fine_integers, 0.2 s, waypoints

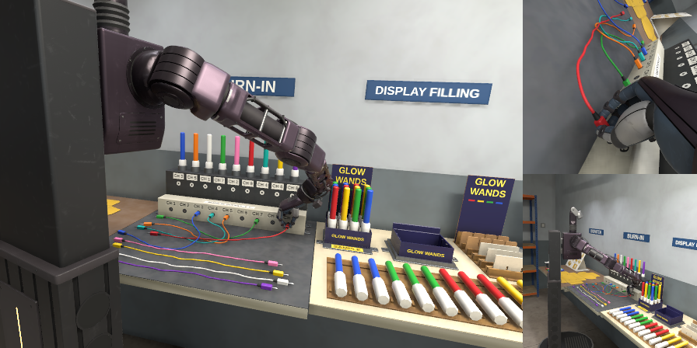R 523 -240 45, 22 7 -97, -32 95 0, 6, tips 14 30 104, 20 50 105, 4 48 105, -8 36 47, -18 35 43. Base. Camera -379 -569 421, 88 43 -20, 45 -89 5
52327,-23953,4461,-4673,28775,498,648,1381,3008,10409,2000,4985,10491,391,4847,10529,-837,3628,4728,-1813,3484,4290,0,0,0

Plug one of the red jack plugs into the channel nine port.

52407,-23985,4463,-4655,28758,483,0,1626,5024,9571,1809,3918,10097,453,3842,10025,-846,3649,4721,-1756,3437,4332,16,-3,-2
